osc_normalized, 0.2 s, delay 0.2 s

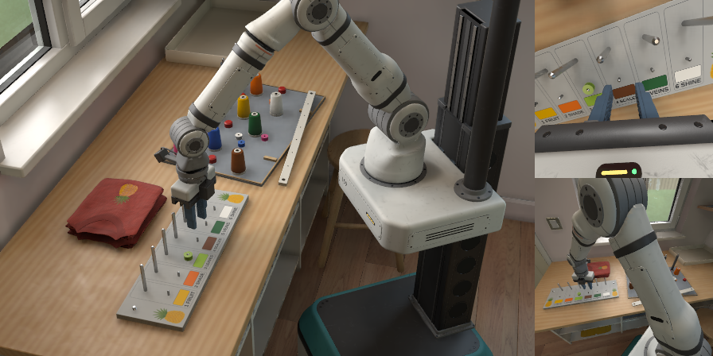R 573 37 78, 1 0 -100, -74 -68 -1, 31. Base. Camera 820 1350 1176, -24 -76 -60, -95 32 -2

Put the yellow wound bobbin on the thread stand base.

[-0.171, -0.250, 0.050, -0.003, 0.014, -0.219, 0.43, 0.000, 0.000, 0.000]
